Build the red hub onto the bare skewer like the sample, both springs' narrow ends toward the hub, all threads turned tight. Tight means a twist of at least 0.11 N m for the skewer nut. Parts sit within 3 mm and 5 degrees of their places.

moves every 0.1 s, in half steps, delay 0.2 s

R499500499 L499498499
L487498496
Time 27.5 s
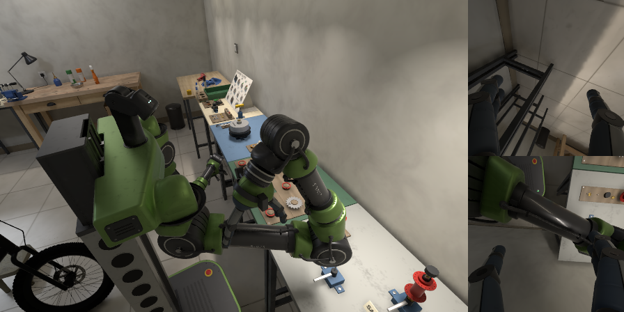C533 R504606340500600500590500544126t500425646i512574647m488574647e550630345 L448762576515588546413533464127t500575645i512426647m488426647e420708478

L469498492
L448500485
L432500481
L426500478
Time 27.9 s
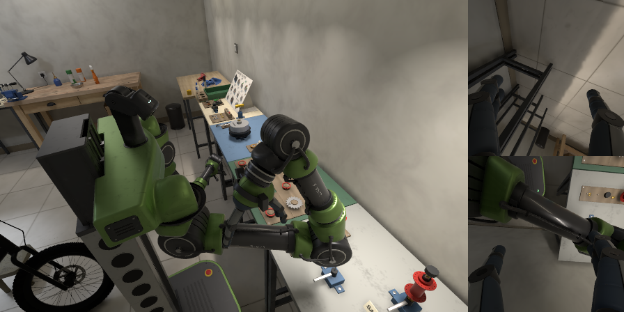C533 R504606340500600500590500544126t500425646i512574647m488574647e550630345 L444762575515588545413533464127t500575645i512426647m488426647e418709476

L432498481
L450500485
L473500490
hold
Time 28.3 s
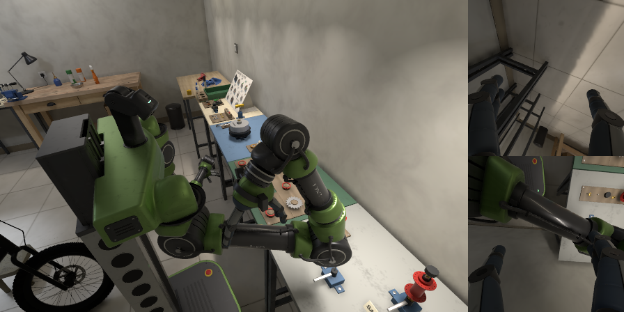C533 R504606340500600500590500544126t500425646i512574647m488574647e550630345 L432762572515588545413533464127t500575645i512426647m488426647e414711471

hold
hold
R497498500
R497494500 L500496500
R497488500e500490503 L500488500e501490501
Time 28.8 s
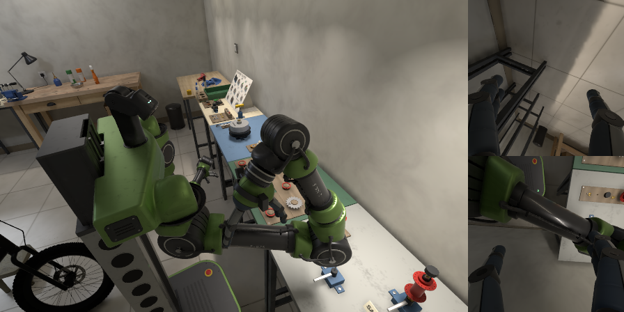C533 R504606340500600500590500544126t500425646i512574647m488574647e550630345 L431762571514588546413533464127t500575645i512426647m488426647e413711470

R497482497e500484500 L500480500e501480501
R497474497e500476500 L499472499e500470500
R497466497e499468501 L497466500e500464500
R497458500e500460503 L497458500e500458500
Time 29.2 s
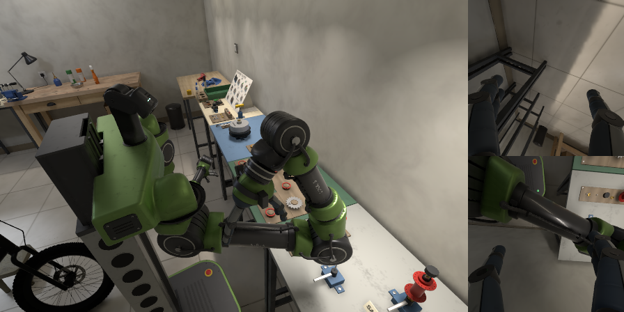C533 R504602340500600500590500544126t500425646i512574647m488574647e550627345 L431758571514588546413533464127t500575645i512426647m488426647e413708470

R497450500e500452503 L500450500e501452501
R497444500e500446503 L500444500e501448501
R499436499e501438501 L500436500e501446501
R499436499e501438501 L499436499e501446501
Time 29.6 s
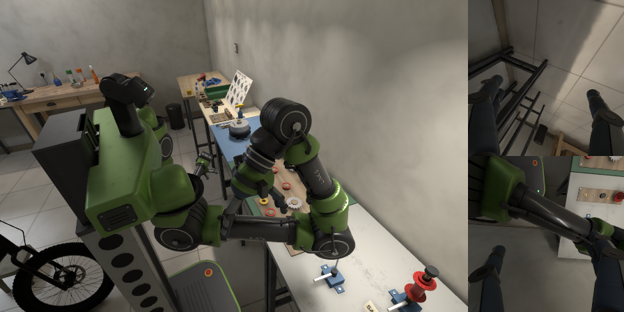C533 R504595340500600500590500544126t500425646i512574647m488574647e550619345 L431751571514588546413533464127t500575645i512426647m488426647e413701470

R499442499e500444503 L499442499e500446500
R497446500e500448503 L499444499e500446500
R497448500e500450503 L499446499e500446500
R499446499e500448503 L497446500e501446501
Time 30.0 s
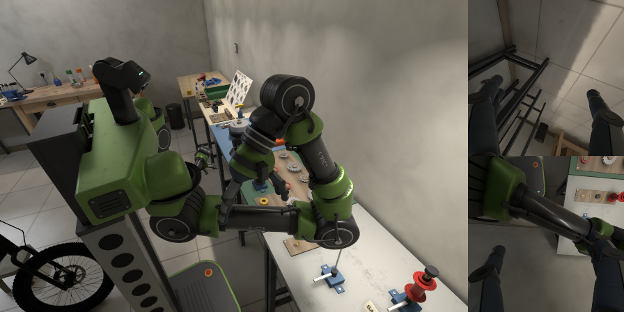C533 R504584340500600500590500544126t500425646i512574647m488574647e550609345 L431741571514588546413533464127t500575645i512426647m488426647e413691470

R499446499e500448500 L497446500e501446501
R497446497e500448500 L499446501e501446501
R496444499e500446503 L500444500e501446501
R496446499e500448503 L500448500e500446500
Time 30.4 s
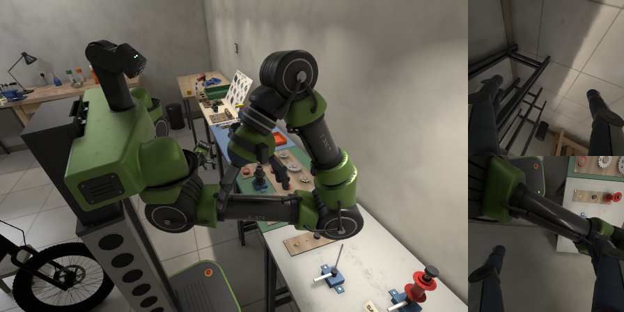C533 R504575340500600500590500544126t500425646i512574647m488574647e550599345 L431731571514588546413533464127t500575645i512426647m488426647e413682470

R497446500e500448503 L499446499e500446500
R499444499e500448503 L499444499e500446500
R499446499e500448503 L499444499e500446500
R499448499e500450503 L499448499e500446500
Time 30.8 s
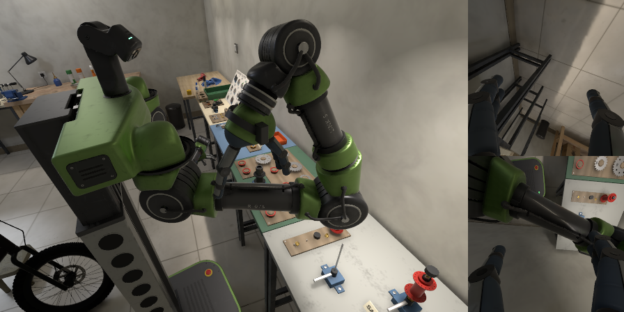C533 R504566340500600500590500544126t500425646i512574647m488574647e550590345 L431722571515588546413533464127t500575645i512426647m488426647e413673470

R499446499e500448503 L499446499e501446501
R497446500e500448503 L499446499e501446501
R496444499e500446503 L500444500e501446501
R496446499e500448503 L499446501e501446501
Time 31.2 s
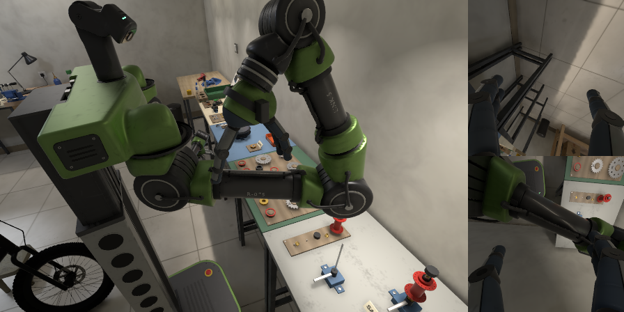C533 R504556340500600500590500544126t500425646i512574647m488574647e550580345 L431712571514588546413533464127t500575645i512426647m488426647e413663470

R497448497e500450503 L497448500e501446501
R499446499e500450503 L497446500e500446500
R499444499e500448503 L499444499e500446500
R497446500e500448503 L499446499e501446501
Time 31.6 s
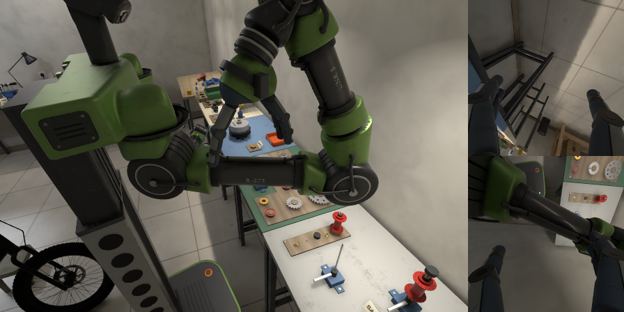C533 R504546340500600500590500544126t500425646i512574647m488574647e550571345 L431702571514588546413533464127t500575645i512426647m488426647e413654470

R497446500e500448503 L499446499e501446501
R497446500e500448503 L499446499e501446501
R497446497e500448503 L499444499e501446501
R497446497e500448503 L499444499e501446501
